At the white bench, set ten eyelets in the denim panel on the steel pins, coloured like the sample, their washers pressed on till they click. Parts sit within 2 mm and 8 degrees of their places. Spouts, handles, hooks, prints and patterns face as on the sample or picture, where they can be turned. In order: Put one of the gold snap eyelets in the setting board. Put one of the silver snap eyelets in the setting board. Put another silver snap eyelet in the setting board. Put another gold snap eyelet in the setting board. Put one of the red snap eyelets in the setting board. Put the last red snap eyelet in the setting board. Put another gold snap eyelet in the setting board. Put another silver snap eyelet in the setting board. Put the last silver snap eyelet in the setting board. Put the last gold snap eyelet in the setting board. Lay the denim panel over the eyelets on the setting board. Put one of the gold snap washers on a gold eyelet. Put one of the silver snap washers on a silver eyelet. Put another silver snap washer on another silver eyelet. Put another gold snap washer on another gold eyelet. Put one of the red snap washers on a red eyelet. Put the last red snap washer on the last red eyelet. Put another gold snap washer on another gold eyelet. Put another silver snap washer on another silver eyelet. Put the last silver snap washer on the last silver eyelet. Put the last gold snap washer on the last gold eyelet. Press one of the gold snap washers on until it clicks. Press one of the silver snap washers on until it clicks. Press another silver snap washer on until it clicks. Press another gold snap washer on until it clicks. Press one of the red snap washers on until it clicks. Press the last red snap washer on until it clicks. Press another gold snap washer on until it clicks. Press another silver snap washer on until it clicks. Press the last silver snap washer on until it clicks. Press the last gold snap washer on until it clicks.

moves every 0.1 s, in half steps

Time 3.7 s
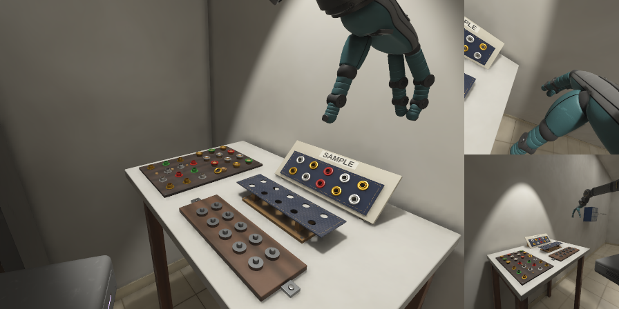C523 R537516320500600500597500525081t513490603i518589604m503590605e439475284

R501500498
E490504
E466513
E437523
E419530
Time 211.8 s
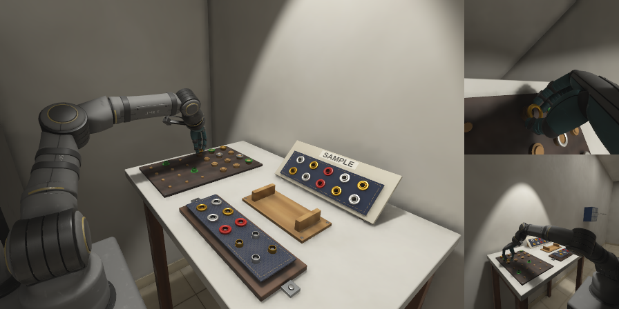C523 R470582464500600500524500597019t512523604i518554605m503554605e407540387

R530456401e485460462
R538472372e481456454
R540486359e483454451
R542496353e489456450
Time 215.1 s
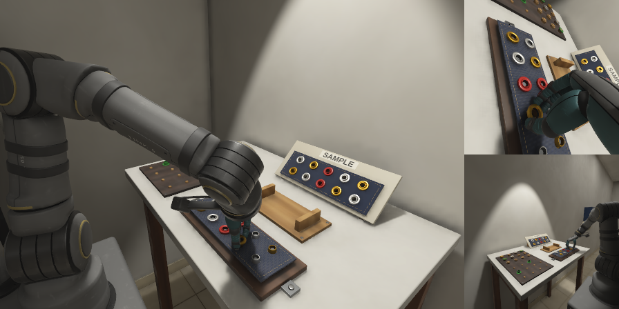C523 R502582346500600500524500597019t512523604i518554605m503554605e428512343

R502510501
hold
R502504501
hold
hold
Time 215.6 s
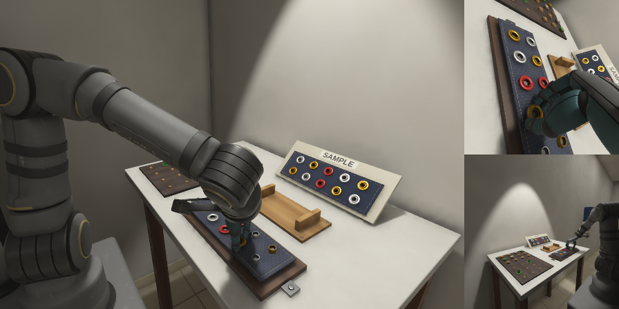C523 R502583346500600500524500597019t512523604i518554605m503554605e429512342

hold
hold
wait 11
Rt501508498i499495499m501497499
Rt501504499i500498499m500498499
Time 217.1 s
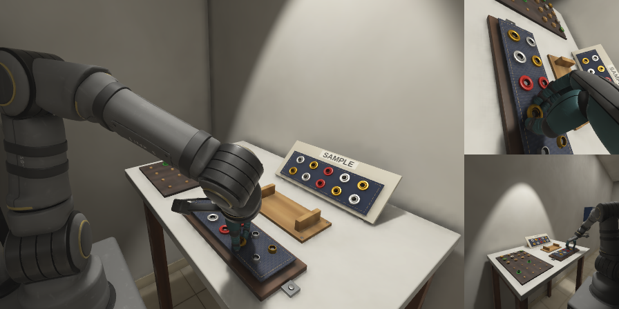C523 R502583346500600500524500597019t512523604i518554605m503554605e429512343

Rt500499500i500501500m500501500
hold
Rt500498500i500502500m500502500
Rt500497500i500502500m500503500
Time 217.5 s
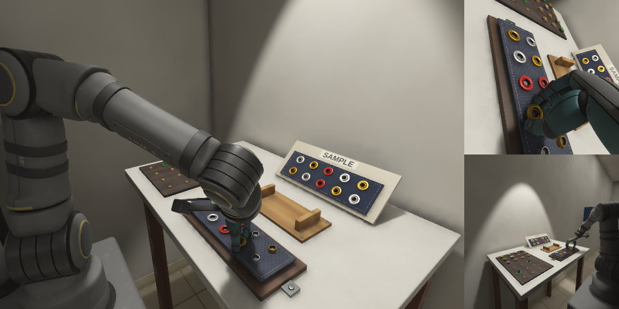C523 R502583346500600500524500597022t512521604i518556605m503556605e429512343

Rt500495500i500504500m500504500
Rt500489500i500512500m500510500
Rt500482500i500519500m500515500
Rt501482499i499520499m500516500
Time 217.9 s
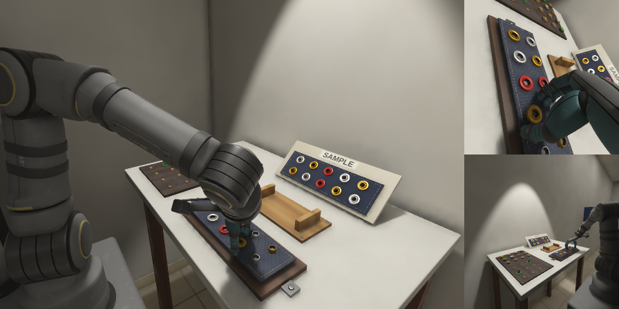C523 R502583346500600500524500597048t512508604i518569605m503567605e429512342

Rt501490500i499515499m501513500
Rt500499500i500505499
Rt500504501i500496501m501506500
Rt500504500i500494501m500503500
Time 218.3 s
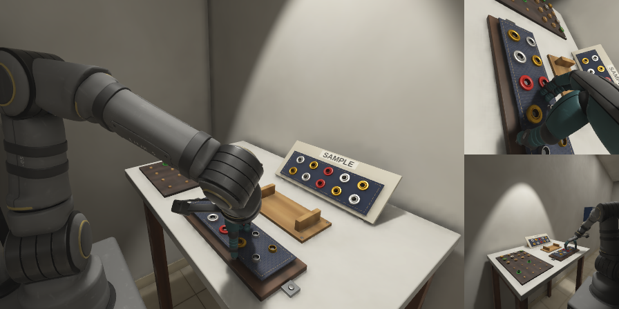C523 R502583346500600501524499597060t513504605i517576605m504576605e429512342

Rt500503500i500495501
Rm500500501
Ri500497500m500499500
Rm500498500
R501502498m500497500
Rm499496501
Ri501498500
R500492500m499496501
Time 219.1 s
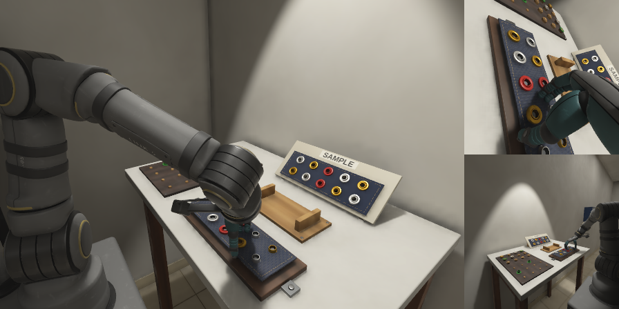C523 R502583346500600501524499597054t513507604i518571605m503575605e429512342

R500480503i500501500m500496500
R502470524
R503464554e484504536
R505470590m500501500e480506542
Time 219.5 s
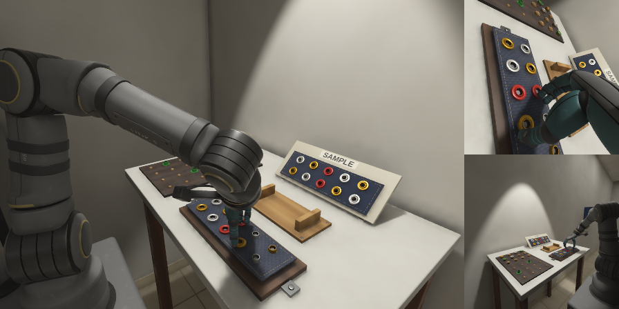C523 R502579351500600500524500597053t513507604i518572605m503571605e428512346

R505478617m500501500e477508542
R505488634
R504496641
R505500644500502500500
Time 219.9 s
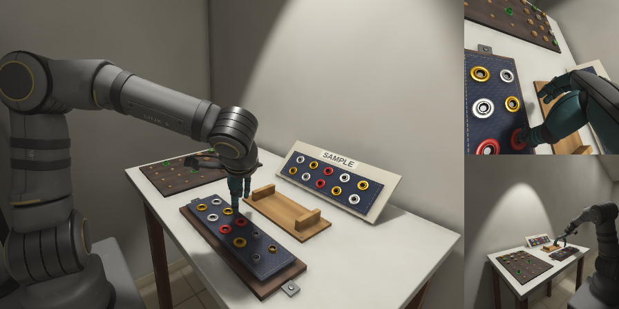C523 R503577372500600500524500597053t513507604i518572605m503572605e424513352

R506500642
R505500644
R506500642
R506500642
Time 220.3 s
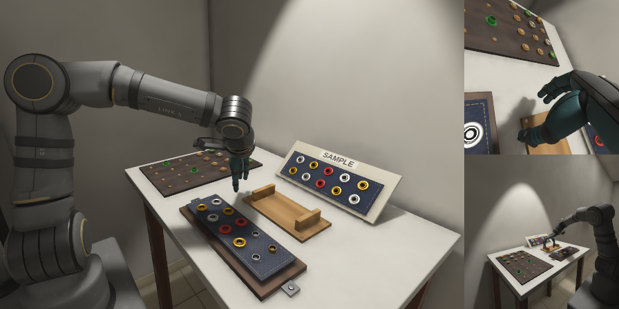C523 R503577395500600499525501597053t513507604i518572605m503572605e424515356

R506500642
R506500642e513534574
R505502644e514542579
R505502644e518548582
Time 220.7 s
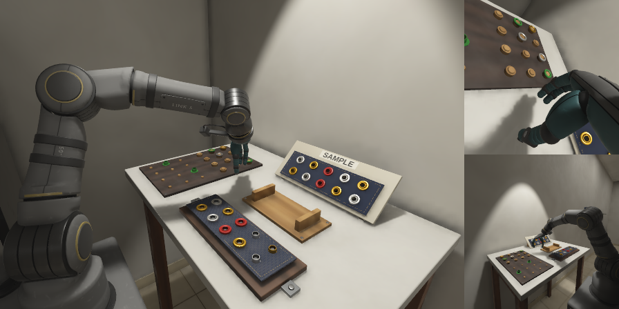C523 R504577418500600499525501597053t513507604i518572605m503572605e427519367

R506502642e522554575
R506500642e527558571
R506502642
R505506637
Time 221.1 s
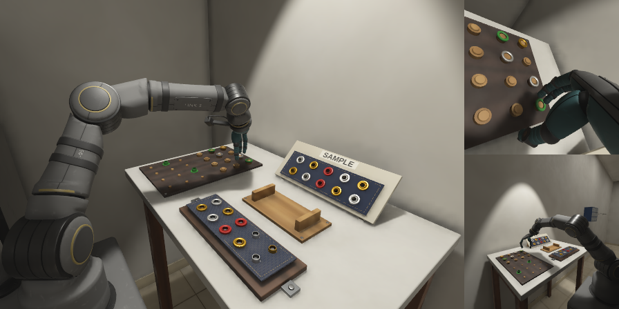C523 R505577441500600499525501597053t513507604i518572605m503572605e431528379

R505510630
R506518605
R505526575
R504524542
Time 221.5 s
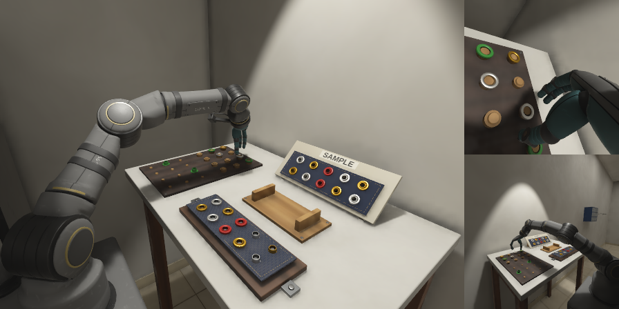C523 R505580458499600499525501597053t513507604i518572605m503572605e438538386

hold
hold
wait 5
R502498497
hold
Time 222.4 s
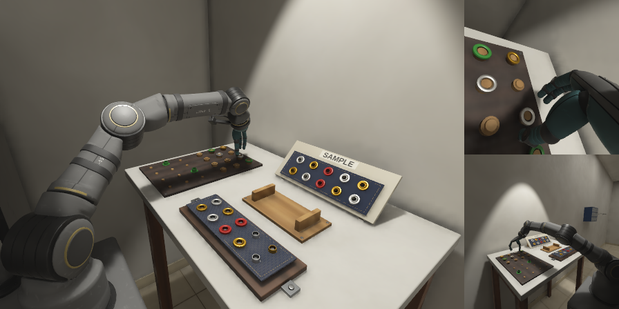C523 R505581459500600500525500597053t513507604i518572605m503572605e439540387

hold
hold
R501512498t500501500i500499500m500499500
R501522498t500507500i500493500m500493500
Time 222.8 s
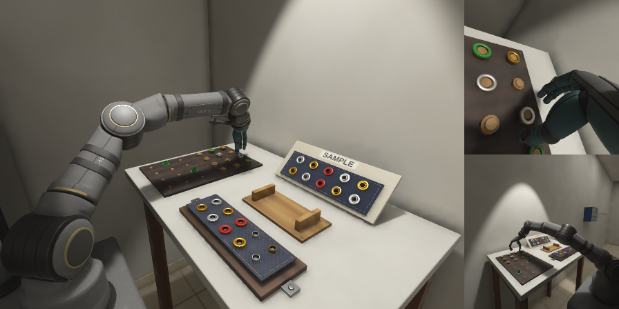C523 R505582459500600500525500597052t513507604i518572605m503572605e439540387

R500530497t500512500i500488500m500488500
R501526498t500512500i500488500m500488500
Rt500511500i500488500m500488500
R501508498t500509500i500495500m500495500
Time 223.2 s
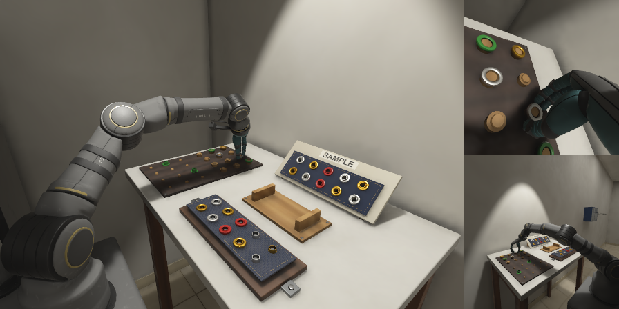C523 R505586459500600500525500597025t513520605i518557605m503557606e438540388

Rt500503500i500495500m500494500
Rt500499500i500499500m500499500
Rt500503499i500496499m500498499
R501498498t501508498i500494498m500498499
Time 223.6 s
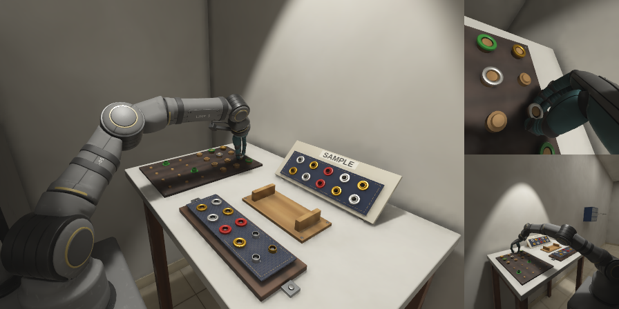C523 R505586459500600500525500597021t513522604i518556605m503555605e438540388

R501490498t500506499i500495499
R501480496t500506499i500495499m500497499
R502464487e498494496
R503452472t500507498i499494499m500496499
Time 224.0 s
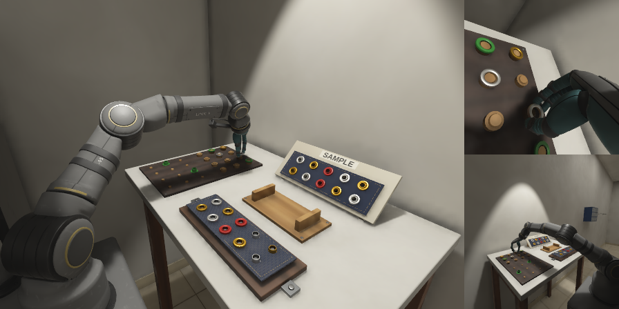C523 R506583458500600500525500597020t513523604i518555605m503555605e438540387

R503450438i499495499
R506456403
R506470371
R506484359t501508498e465434443
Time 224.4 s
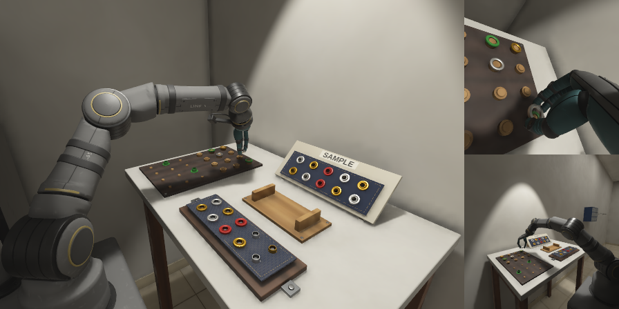C523 R506577443500600500525500597019t513522604i517554605m503554605e434532382

R505494353t501509498i500494498e469440441
R506498351t501510498e476446438
R507500350e483450434
R507500350e489454430
